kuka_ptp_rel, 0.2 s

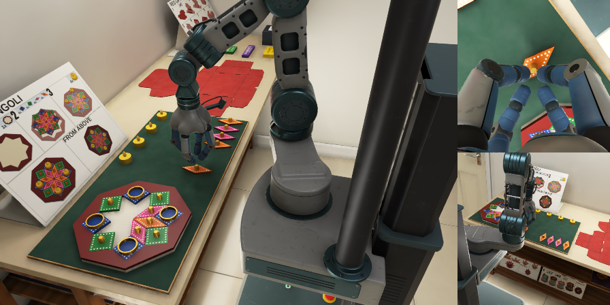R joints 71 -85 -1 134 0 46 -79, 371 -97 70, 0 0 -100, -4 100 0, 20, tips 0 -19 158, 19 0 157, 0 20 157, -19 0 158. Torso joints 529. Base. Camera 7 636 665, 27 -76 -59, -95 -31 -4

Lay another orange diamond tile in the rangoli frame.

PTP_REL {A1 -0.08, A2 0.64, A3 1.76, A4 0.40, A5 -0.51, A6 -1.77, A7 -0.94}
GRIP(20.3)
